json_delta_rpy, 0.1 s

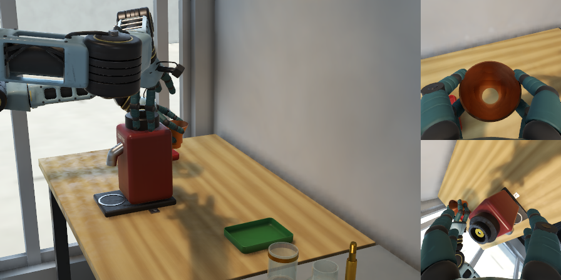R 537 -85 270, 33 27 -90, -73 -54 -43, 112, tips 19 -66 131, 19 66 131, -19 67 131, -19 -66 131. L 700 99 131, 71 -40 -58, -49 -87 0, 70, tips 19 42 131, 19 -45 131, -19 -31 131, -19 29 131. Base. Camera -90 -1253 642, 53 78 -33, 83 -56 1

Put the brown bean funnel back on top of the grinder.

{"right": {"position": {"x": 0.0, "y": -8.9, "z": -1.6}, "rotation": {"roll": -2.5, "pitch": -5.1, "yaw": 8.3}}, "left": {"position": {"x": -5.9, "y": -2.6, "z": 23.1}, "rotation": {"roll": 0.1, "pitch": 0.0, "yaw": -1.9}, "grip": 0.50}}
